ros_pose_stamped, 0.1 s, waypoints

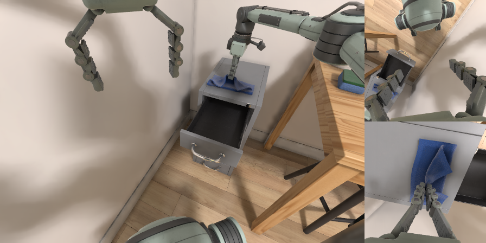R 713 -471 674, 9 -4 -100, -67 73 -9, 4. L 406 -39 900, 0 0 -100, 0 100 0, 116. Camera 145 -27 1050, 67 -23 -71, -33 -94 0
right_pose: {position: {x: 0.7132, y: -0.4706, z: 0.6735}, orientation: {x: -0.363, y: 0.931, z: -0.033, w: 0.036}}
right_gripper: {position: 0.0039}
left_pose: {position: {x: 0.4061, y: -0.0386, z: 0.9000}, orientation: {x: -0.001, y: 1.000, z: 0.000, w: 0.001}}
left_gripper: {position: 0.1160}

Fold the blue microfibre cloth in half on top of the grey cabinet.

right_pose: {position: {x: 0.7264, y: -0.4841, z: 0.6493}, orientation: {x: -0.361, y: 0.928, z: -0.063, w: 0.068}}
right_gripper: {position: 0.0001}
left_pose: {position: {x: 0.4062, y: -0.0388, z: 0.9000}, orientation: {x: -0.001, y: 1.000, z: 0.000, w: 0.001}}
